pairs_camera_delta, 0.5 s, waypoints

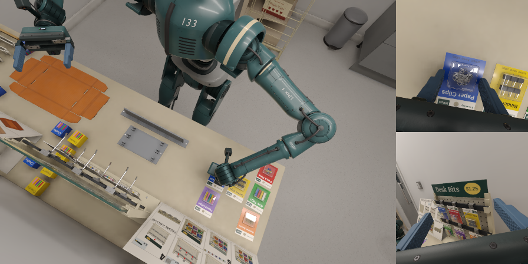R -420 -183 550, 17 90 -39, -98 12 -16, 110. L 96 180 869, 3 20 98, 89 44 -11, 62. Base. Camera 878, 9 -40 -91

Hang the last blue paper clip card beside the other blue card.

R: position x=+0 y=-1 z=+0 | L: position x=+0 y=+2 z=+5 rotation rx=-0.7 ry=+0.1 rz=-0.2 grip=-8
